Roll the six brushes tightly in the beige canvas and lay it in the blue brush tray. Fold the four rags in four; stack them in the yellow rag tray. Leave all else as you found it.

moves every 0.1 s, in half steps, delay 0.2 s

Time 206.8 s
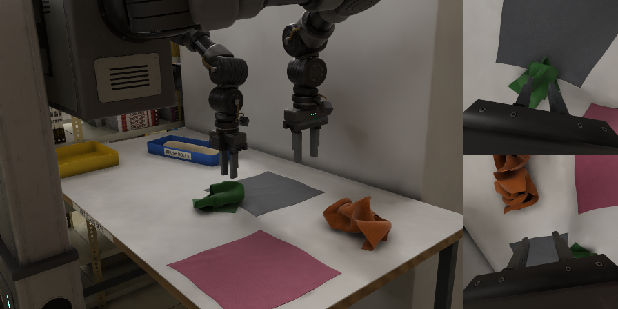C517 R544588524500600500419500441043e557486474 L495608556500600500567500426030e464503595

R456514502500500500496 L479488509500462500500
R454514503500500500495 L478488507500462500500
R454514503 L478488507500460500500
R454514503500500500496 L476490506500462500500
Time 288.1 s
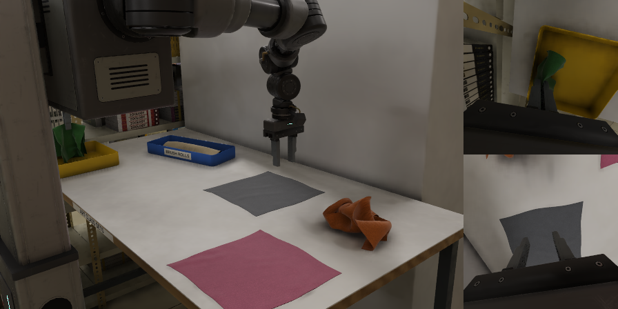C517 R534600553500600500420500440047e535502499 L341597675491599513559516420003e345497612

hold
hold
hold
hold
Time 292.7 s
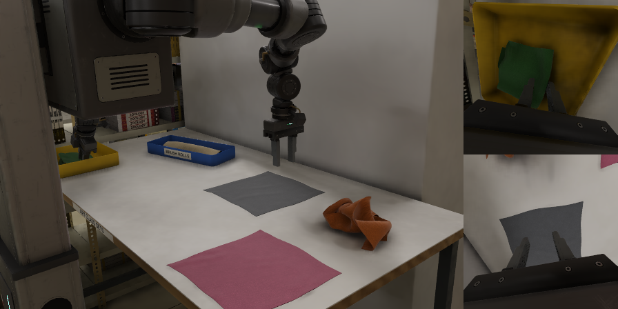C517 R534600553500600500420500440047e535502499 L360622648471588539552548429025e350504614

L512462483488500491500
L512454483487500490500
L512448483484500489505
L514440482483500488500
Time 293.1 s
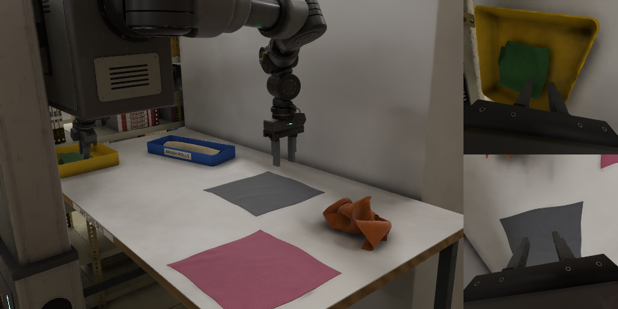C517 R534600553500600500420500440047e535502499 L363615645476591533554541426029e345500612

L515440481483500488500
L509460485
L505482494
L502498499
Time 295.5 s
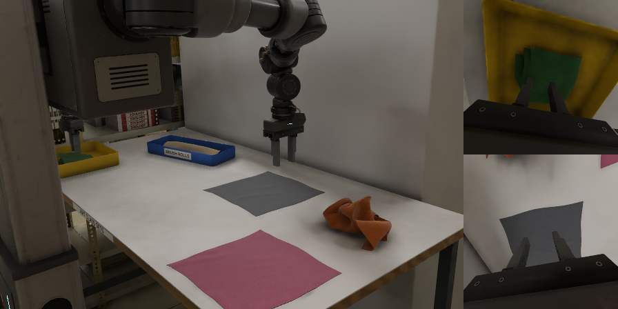C517 R534600553500600500420500440047e536502499 L350617663500600500559500420031e350504614

L500514500
L500518500
L498518501
L497520500
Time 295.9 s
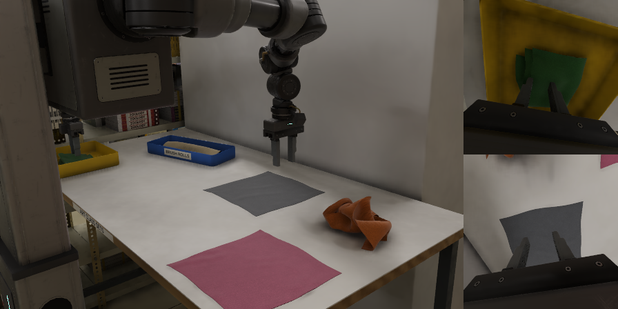C517 R534600553500600500420500440047e535502499 L349620663500600500559500420031e353507615

L500520500
L500518500500500500497
L500514500
L500510500
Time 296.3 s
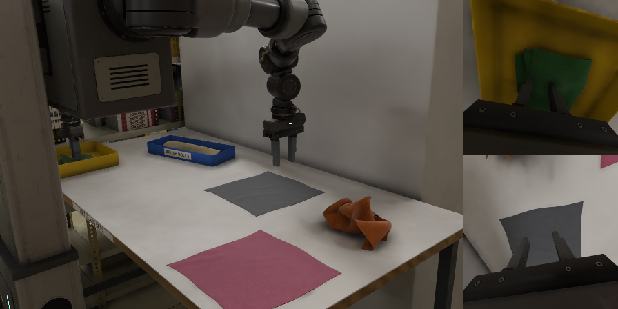C517 R534600553500600500420500440047e535502499 L349624663500600500559500420031e355510616

L500506500
hold
hold
hold
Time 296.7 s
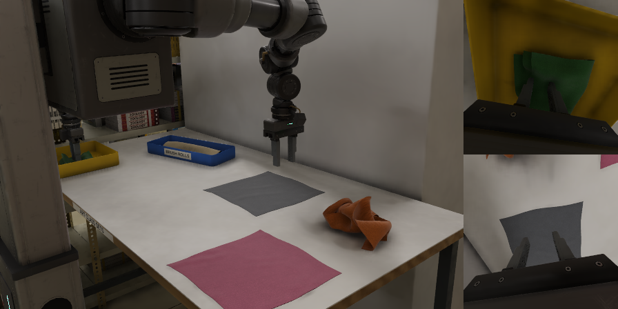C517 R534600553500600500420500440047e535502499 L349625663500600500559500419029e356512616

hold
L501486502500500500503
L503470500
L503458500
L504456499500500500505
L514458502500498500500
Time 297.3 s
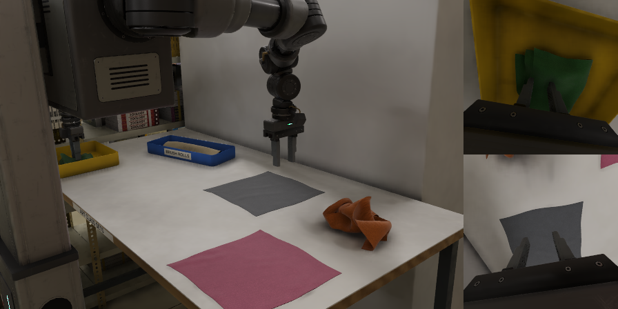C517 R534600553500600500420500440047e535502499 L349623664500600500559500419028e355510616

L525462503500494500500
L538462506500492500500
L546458507498490501503
L556458507498490501500
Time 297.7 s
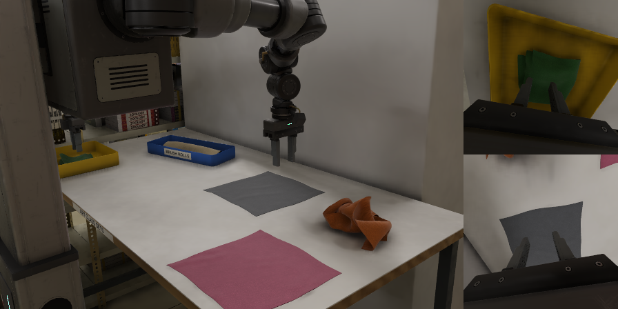C517 R534600553500600500420500440047e535502499 L352615664500600500561500420033e351504615

L562462505500488500500
L562470505500488500500
L568474506500486500503
L569478504500486500500e525490513
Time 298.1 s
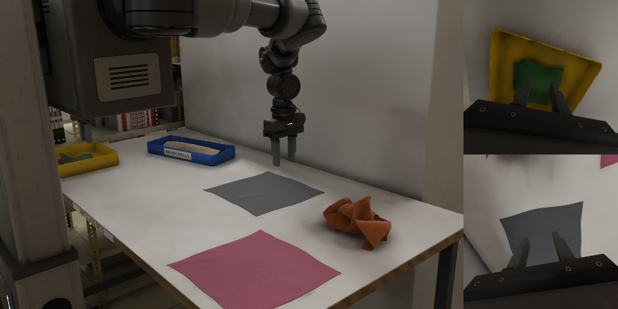C517 R534600553500600500420500440047e535502499 L362607665500600500566500425036e351501615

L566480504500488500500
L554482504500490500500
L538488501500492500500
L520494500
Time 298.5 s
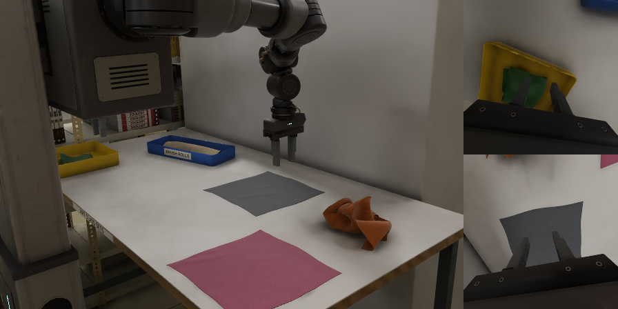C517 R534600553500600500420500440047e535502500 L375602666500600500573500431039e356499618

hold
L500500500
hold
hold
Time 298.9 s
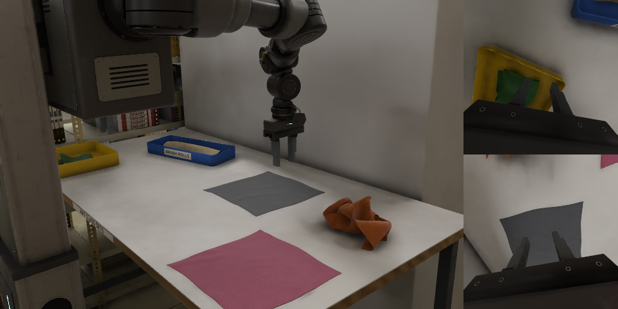C517 R534600553500600500420500440047e535502500 L380601667500600500575500434039e358499619

L523496490500494500500
L548492480500486500500
L575488470500480500500
L589486464500476500503
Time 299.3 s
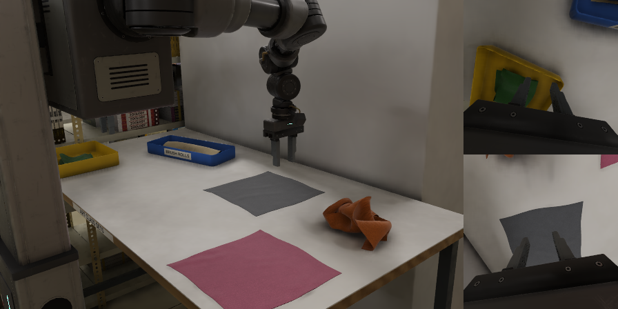C517 R534600553500600500420500440047e535502499 L383600666500600500577500436039e358499619

L599484461500472500500
L601484460500470500500
L601484460499472498500
L598484460497472500500
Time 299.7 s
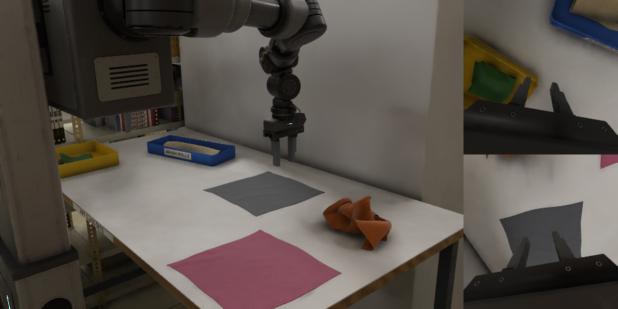C517 R534600553500600500420500440047e535502499 L400598659500600501586500450043e361499620

L598484460500472500500e558498519
L598486457500472500500
L597490452500470500500
L595492449500470500500
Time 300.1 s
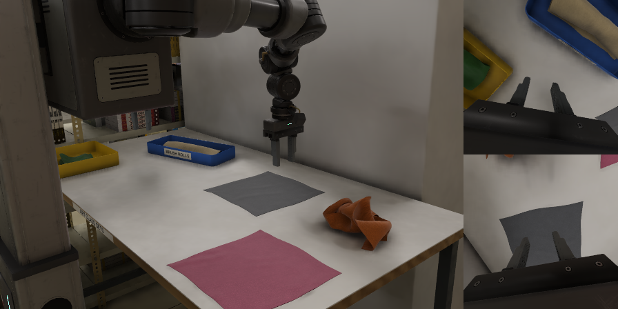C517 R534600553500600500420500440047e535502499 L419595651500600500594500467042e371499623

L590498446498470501500
L590502443500470500503
L589504441500468500500
L592502439499468498500
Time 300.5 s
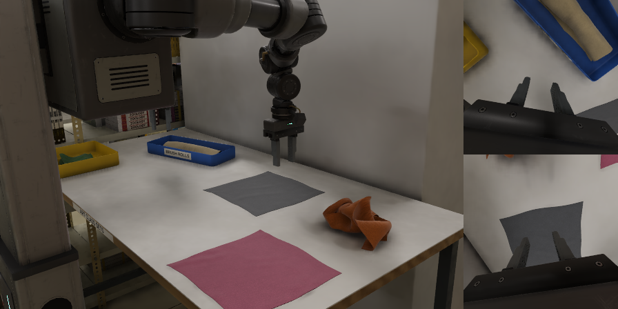C517 R534600553500600500420500440047e536502499 L438593641500600500599500487042e383500625

L587504440500470500500e580510499
L589504439500470500500e580506496
L589504439500470500500e591496493
L589504439500468500500e590498489
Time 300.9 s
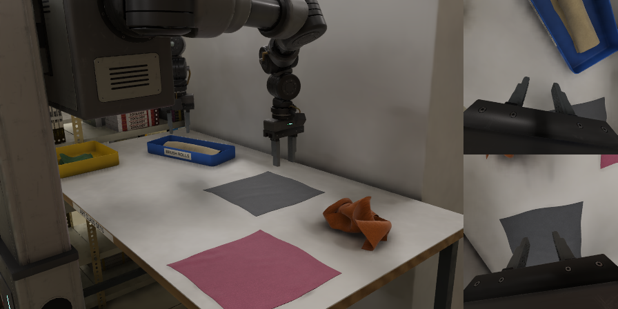C517 R534600553500600500420500440047e535502499 L455594629500600500600500508045e397503626

L587504440500468500500e591504483
L588508437500468500500e594504478
L586514438500472500500e590502473
L586520438500474500500e591508467
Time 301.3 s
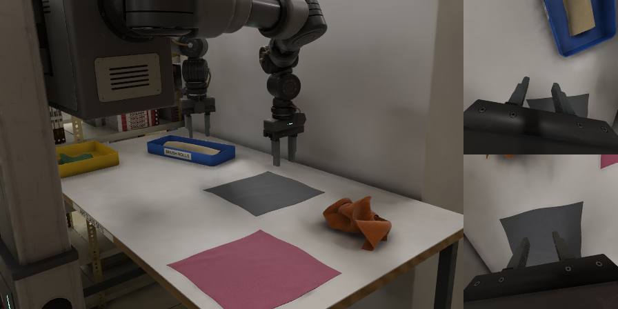C517 R534600553500600500420500440047e536502499 L472595617500600500596500529045e415503623

R500506500 L582528439500476500500
R500516497 L581532437500476500500
R500524497 L581534437500476500500
R500526497 L577532440499478498500
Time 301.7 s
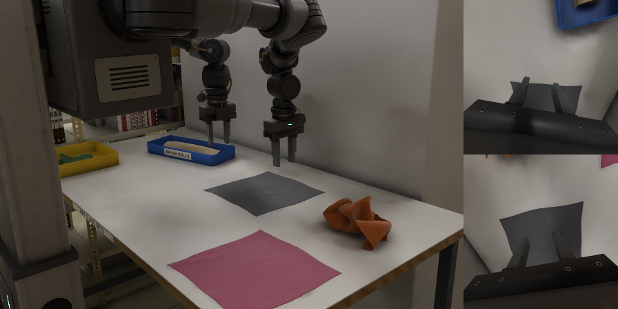C517 R534601553500600500420500440047e535502499 L489600605499600500589500546045e433505617

R499524498 L562528449499482498500
R500520497 L546520464502486499500
R500518500 L525520480
R500524500 L513524487
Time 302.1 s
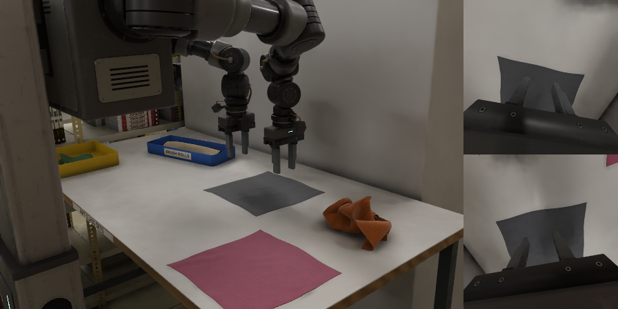C517 R534606553500600500420500440047e535506500 L503606594500600499582501558045e448511607

R500534500 L507534492
R499542498 L508542491
R500544500 L510546490
R500544500 L510544490
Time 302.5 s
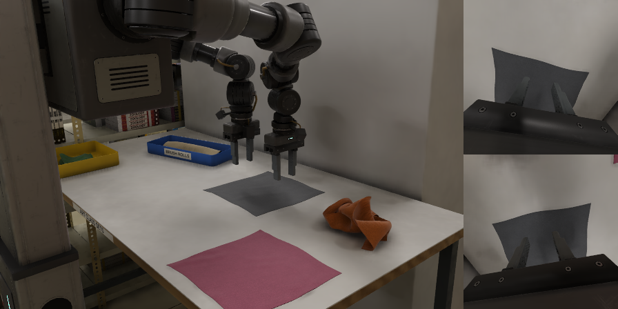C517 R534613553500600500420500440047e532511500 L506612591500600500581500559045e453517602

R500534500 L510534490
R497524500 L505524494
R500512500 L502512496
R500506500
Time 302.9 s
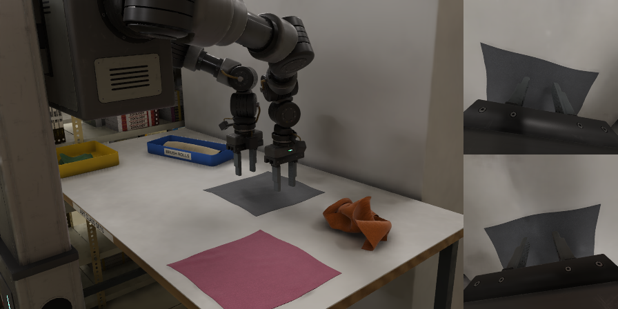C517 R534619553500600500420500440047e529516501 L508619589500600500580500559045e455521599

L500500500
hold
hold
R500508500 L500510500
R500518500 L500518500
